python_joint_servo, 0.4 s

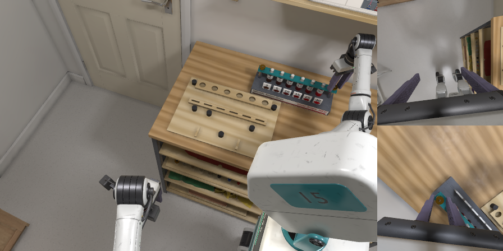R joints -44 50 97 65 -138 113 154, -26 -770 109, 0 0 -100, 77 64 0, 36. L joints 117 25 -94 94 -65 96 -111, 432 86 306, 0 0 -100, 0 -100 0, 128. Torso joints 390. Base. Camera 247 234 1172, 19 -47 -86, -93 -38 0
right.servo_j([-0.773, 0.878, 1.698, 1.140, -2.401, 1.966, 2.684])
right.gripper.move(0.036)
left.servo_j([2.045, 0.445, -1.641, 1.636, -1.135, 1.676, -1.940])
left.gripper.move(0.128)
torso.move(0.390)
base.move(0.000, 0.000, 0.000)

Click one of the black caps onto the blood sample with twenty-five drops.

right.servo_j([-0.869, 0.871, 1.674, 1.139, -2.286, 1.921, 2.231])
